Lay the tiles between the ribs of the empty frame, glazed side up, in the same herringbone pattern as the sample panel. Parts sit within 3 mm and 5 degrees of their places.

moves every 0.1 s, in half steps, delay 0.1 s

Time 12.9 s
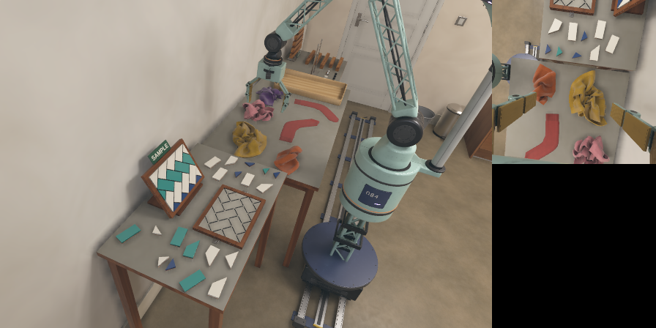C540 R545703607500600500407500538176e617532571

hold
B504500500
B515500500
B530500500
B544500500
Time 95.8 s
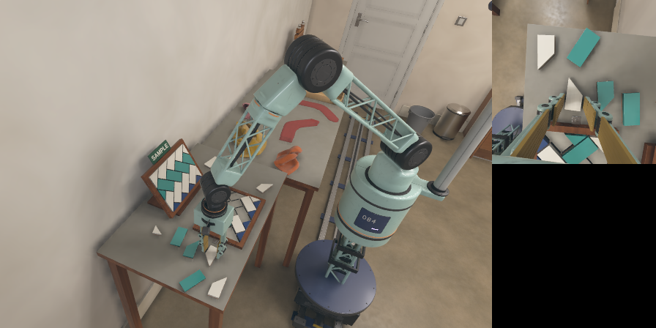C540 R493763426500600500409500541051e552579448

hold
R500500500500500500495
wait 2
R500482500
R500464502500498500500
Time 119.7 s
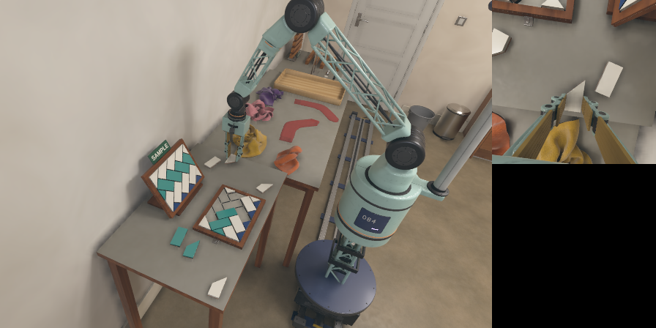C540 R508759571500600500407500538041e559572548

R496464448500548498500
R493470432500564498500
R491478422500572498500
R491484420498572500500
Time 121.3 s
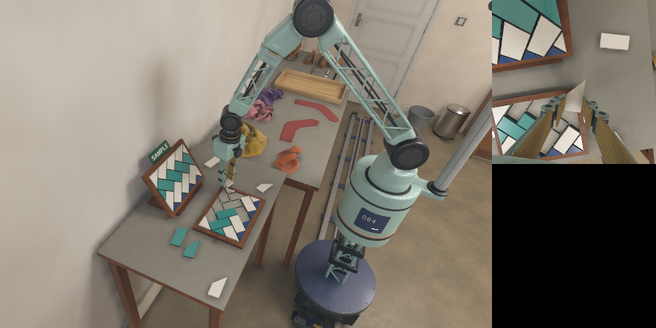C540 R502751511500600501568499573041e557562507

R491524432496564500500
R494526452496546500500
R498524474498526502500
R500514490
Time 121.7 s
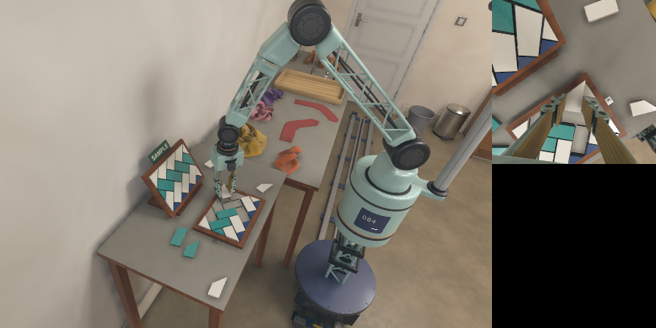C540 R500756499501600501591499542041e553566498

hold
R500498500498500500500
hold
hold
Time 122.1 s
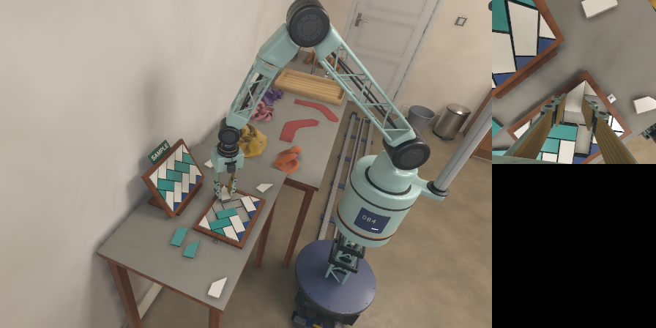C540 R500757499500600500592500539041e553566498

R500510500
R500520500
R500522500
R500512500
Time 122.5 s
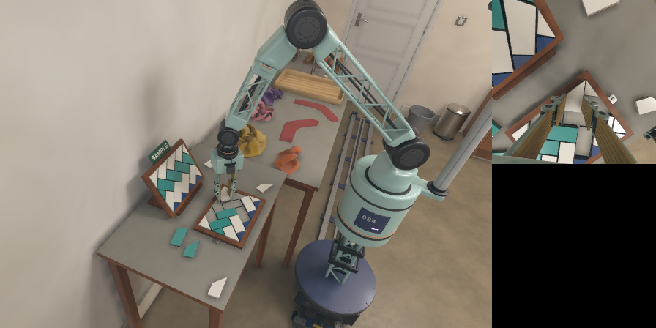C540 R500760499500600500592500539041e551568498

R500504500
hold
hold
R500502500500500500510
R500502500500500500507
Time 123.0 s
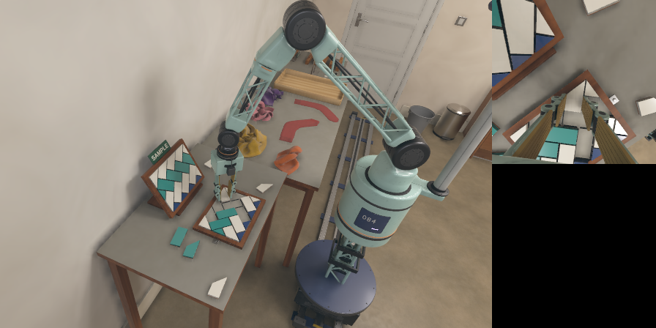C540 R500761499500600500592500539041e550569498

hold
hold
hold
hold
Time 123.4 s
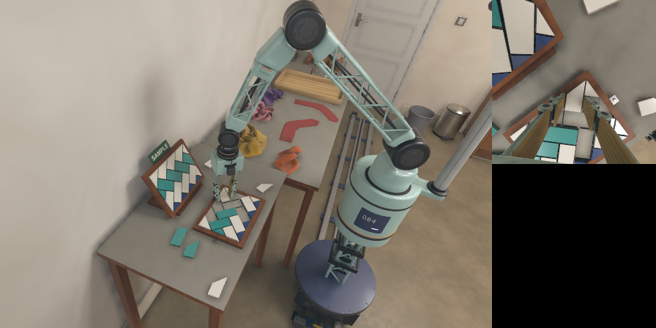C540 R500761499500600500592500539048e551569498

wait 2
R500486500
R500470498500500500504
R500464480500504500500
R500472456500508498500
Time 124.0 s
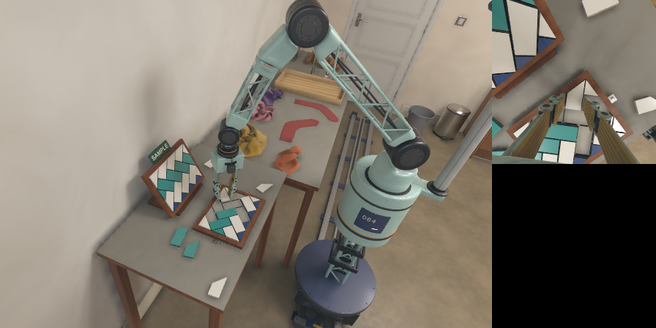C540 R500757498499600500592501539048e552567498

R499478418500514498500
R499480388500520500500
R499484372500524500500
R499492370500524500500
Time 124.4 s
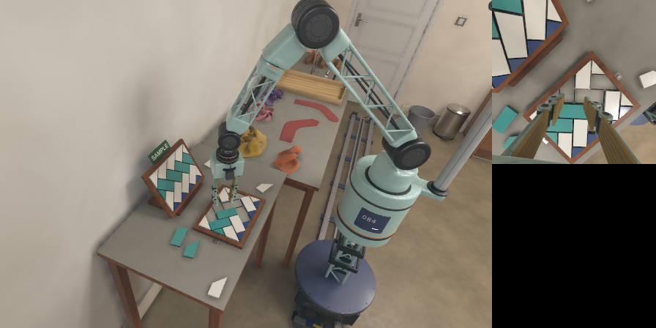C540 R500752480499600500596500528052e556564487

R499494370498524500500
R499496368498524500500
R497500370498524500500
R499502370496524500500
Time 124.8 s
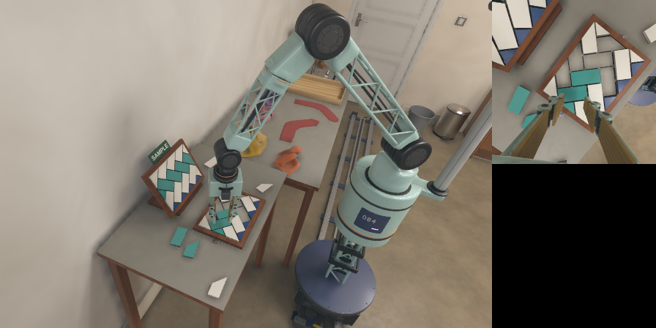C540 R500751453500600502599500511052e558564469

R499502370496524500500
R499502370496522500500
R499506368496522500500
R499508370496524500500
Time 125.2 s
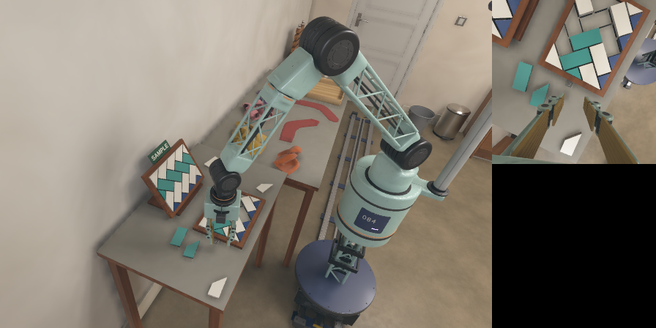C540 R500751426500600502600500494052e560568451

R497512370496524502500
R497514372496524502500
R499520382496522502500
R497522400496518500500
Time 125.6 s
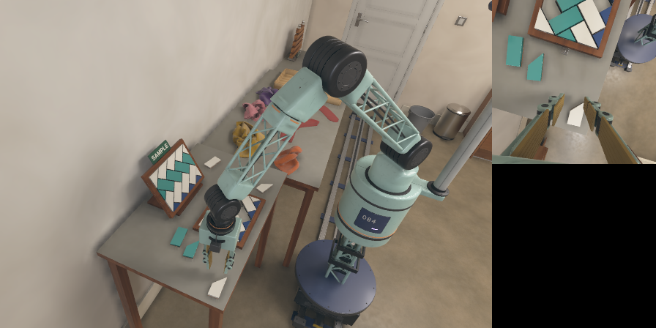C540 R499753400500600502597500476052e562574435

R497524432494512500500
R498524462
R500516486
R498506496496500502500
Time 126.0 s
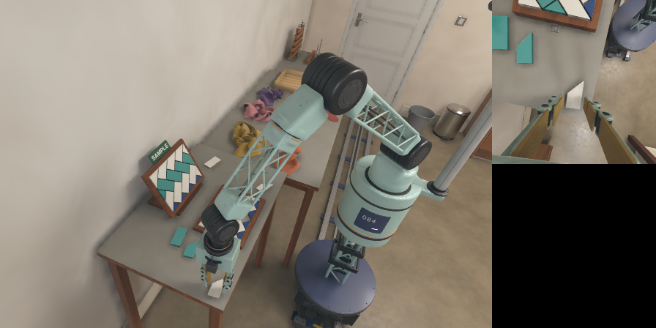C540 R500758387501600501595500469052e562581425

hold
hold
R500514500
R502528500
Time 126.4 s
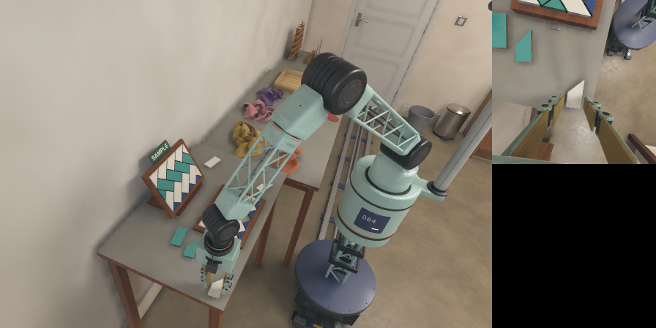C540 R499758387500600500595500469052e562581425

R502530500
R500520502
hold
R500504500
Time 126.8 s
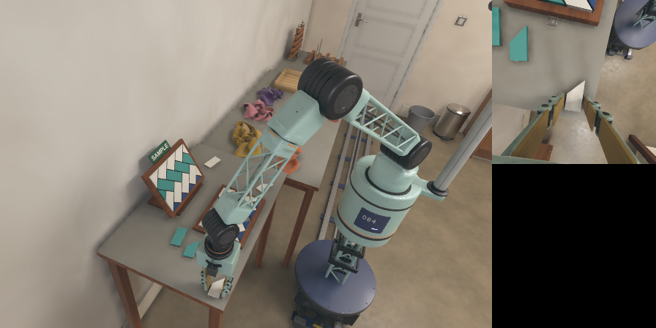C540 R499763387500600500595500469052e560584424

hold
R500500500500502500485
hold
R500500500500500500500
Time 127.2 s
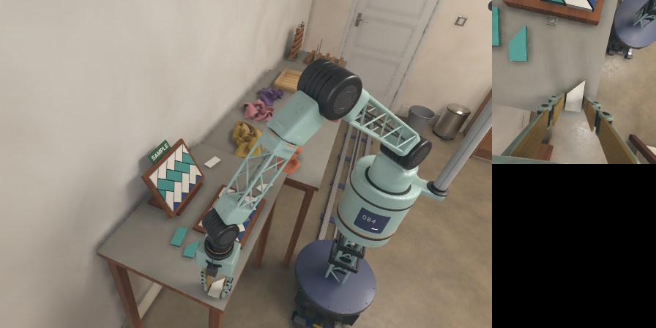C540 R499764387500600500595500468052e560584424

hold
R500500500500500500492
R500500500
hold
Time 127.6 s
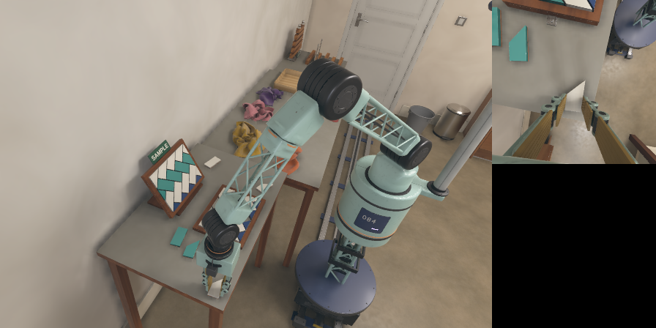C540 R499764387500600500595500469041e560584424

R500500500500500500504
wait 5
R500482500
R500466502
R500454516500496500500
R498458536500492500500
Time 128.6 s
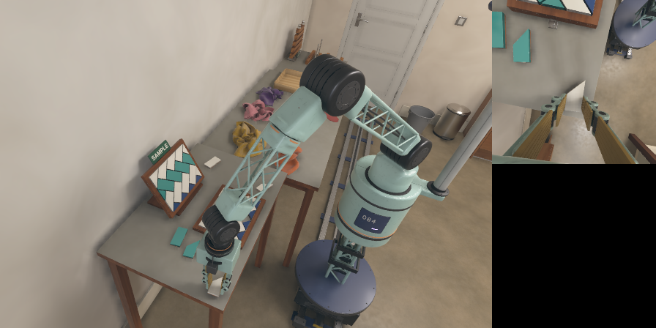C540 R500759388500600500595500469041e561582425

R497462574500484498500
R493466608500478498500
R493476628500474498500
R493482630502472498500
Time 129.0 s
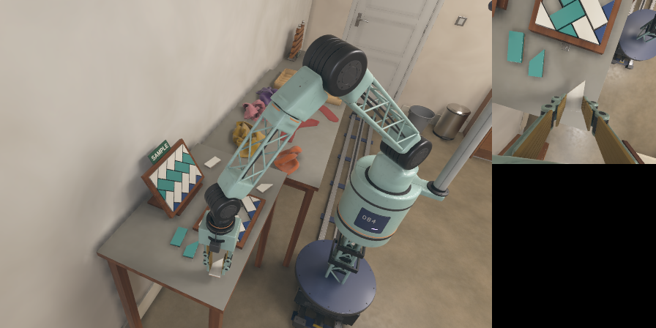C540 R498752405499600499598500481041e562573435

R493488630504472498500
R493492630504472498500
R493496630504472500500
R493500630504472500500
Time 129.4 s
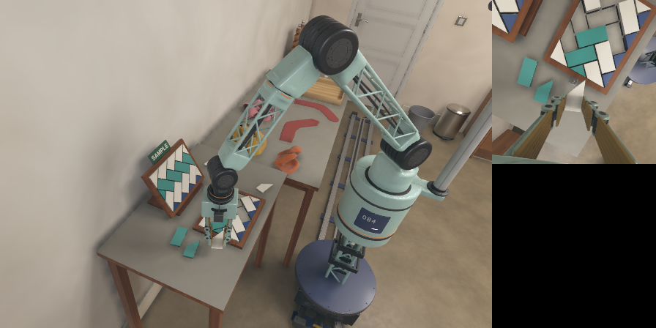C540 R497749431500600498600500502041e560567453

R493502630504472500500
R493506630504474500500
R493510628504474500500
R491514628504472500500
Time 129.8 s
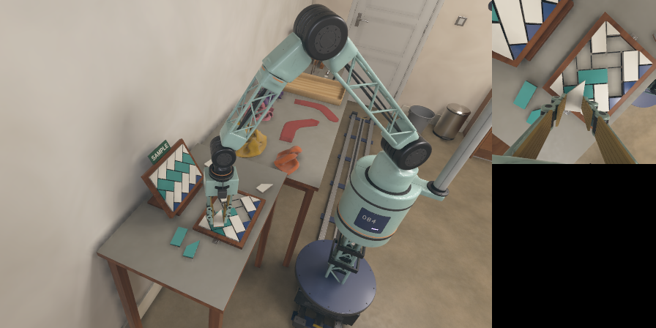C540 R496750458500600498598501521041e557565470

R493518616504474500500
R495524600504480500500
R497526568504486500500
R496526538504492500500
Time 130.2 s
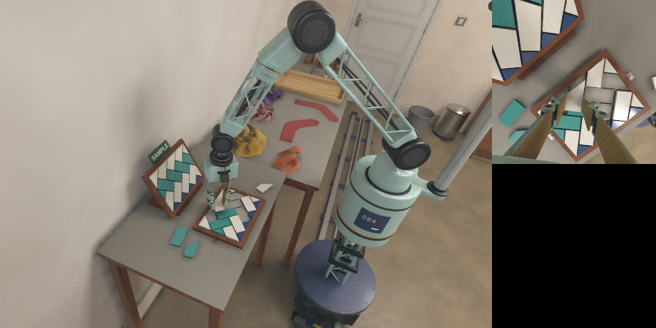C540 R495754481500600498593501537041e553566485

R498516512
hold
hold
R500500500
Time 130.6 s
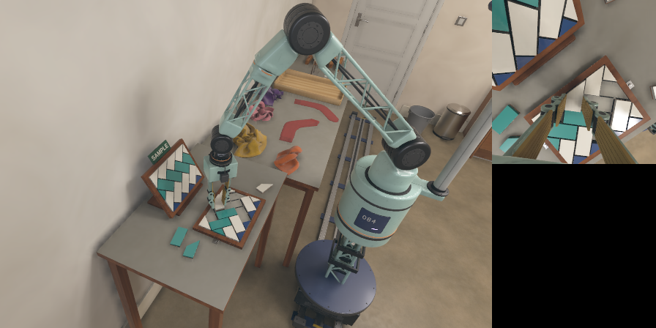C540 R494757483500600500592500539041e551569488

hold
hold
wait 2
R500512500
R500520500
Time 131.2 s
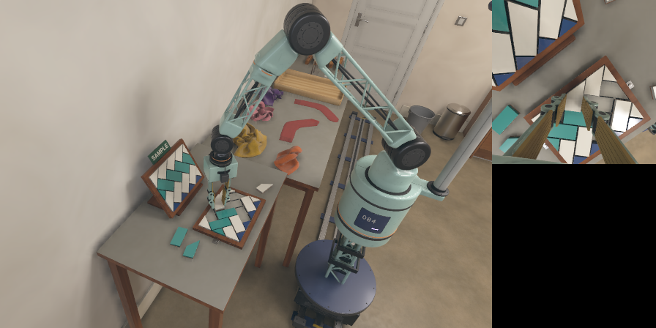C540 R494757483500600500592500539041e551569488

R500522500
R500512500
R500506500
hold
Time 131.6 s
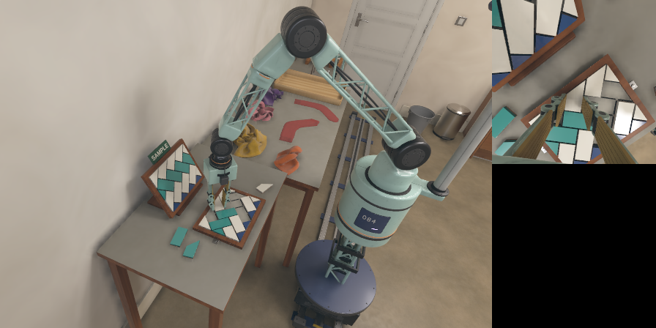C540 R494760483500600500592500539041e549571488

hold
R500502500500500500510
R500502500500500500507
hold
hold
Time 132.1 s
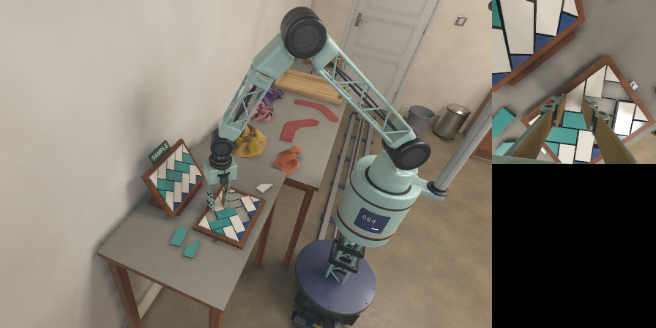C540 R494761483500600500592500539045e549571487

hold
hold
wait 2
R500486500
R498472498500500500504
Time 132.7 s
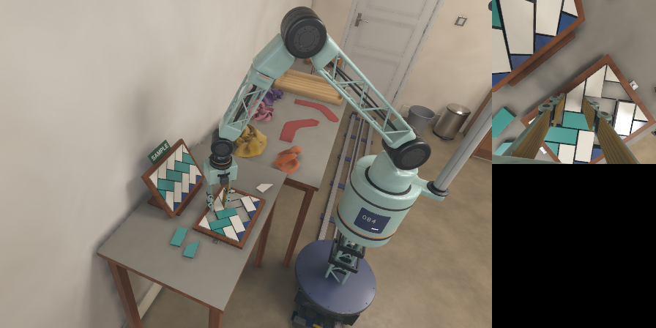C540 R494761483500600500592500539048e549571487

R488462488500506500500
R472466472500514500500
R450474446500526498500
R431480427500534500500
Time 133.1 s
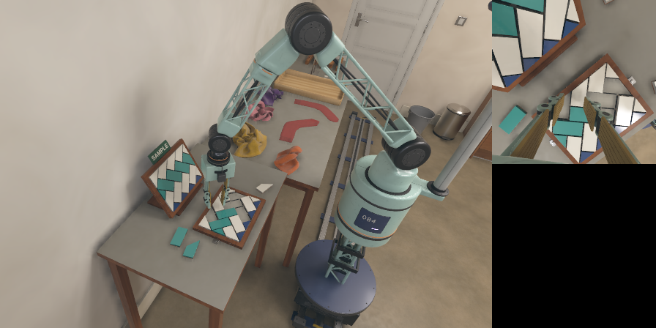C540 R490753480500600500594501533052e552568486

R419490419502538500500
R419496417500540500500
R419506417498540502500
R419512419498540504500
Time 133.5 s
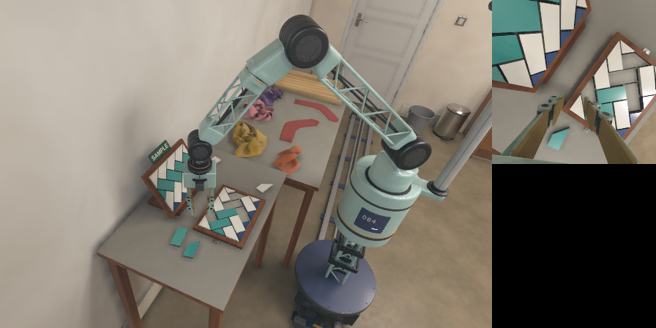C540 R475751463501600501600499506052e548574476

R427520423498538504500
R435526433498532504500
R456530454498520504500
R476526476498510504500
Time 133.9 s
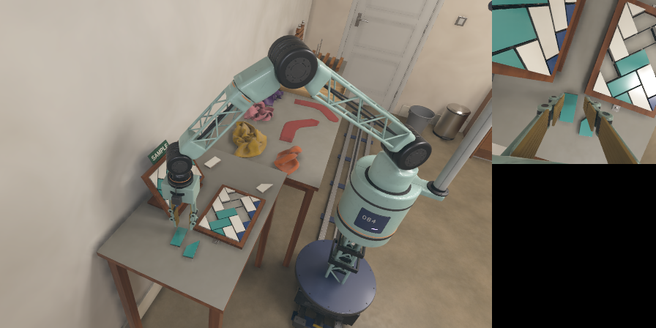C540 R460755448502600501598499481052e542586467

R492518492498504504500
hold
hold
R500500502498500502500
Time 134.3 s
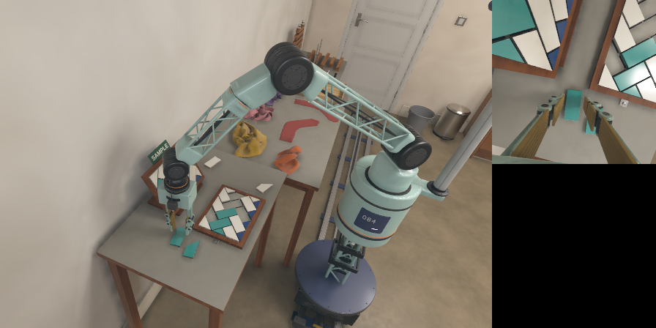C540 R459758446501600501598500478052e539590464

hold
R500500500
hold
hold
hold
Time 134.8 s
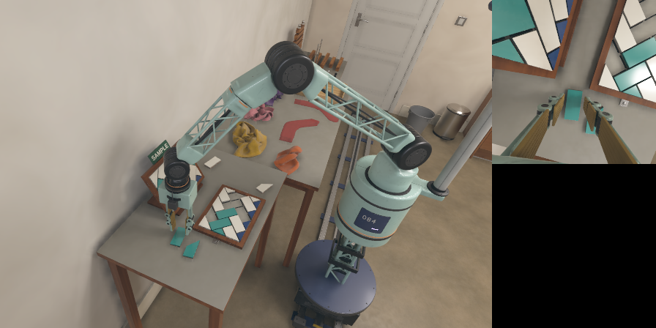C540 R459758446500600500597500478052e540590465

R500498498
hold
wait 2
R500516500
R500528500
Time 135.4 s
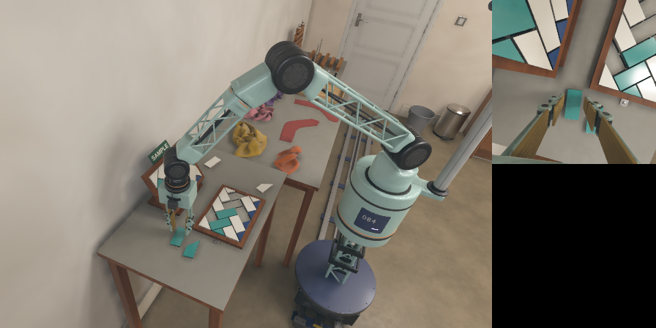C540 R458758446500600500597500478052e540590465

R500530500
R500518500
R500508500
hold
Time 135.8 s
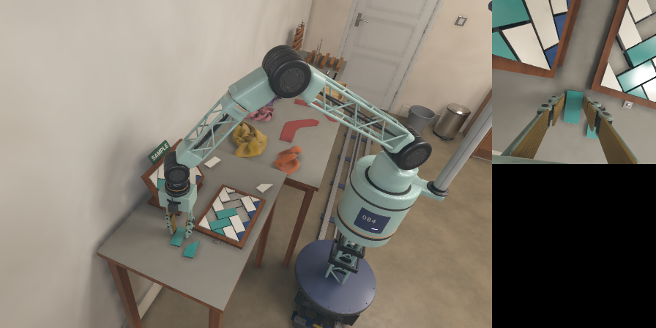C540 R459763446500600500597500478052e538593464

hold
R500500500500500500485
hold
hold
